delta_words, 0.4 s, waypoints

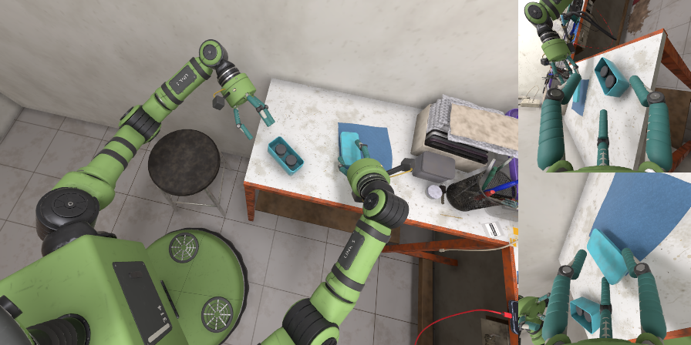R 277 616 267, 8 64 77, 82 39 -41, 60. L 27 595 339, 58 37 -72, -79 46 -40, 80. Camera 679, 2 94 33, 100 -2 0

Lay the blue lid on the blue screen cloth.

R right 24 down 31 away 17 cw 12 close 6 L left 11 up 12 away 5 tipaway 0
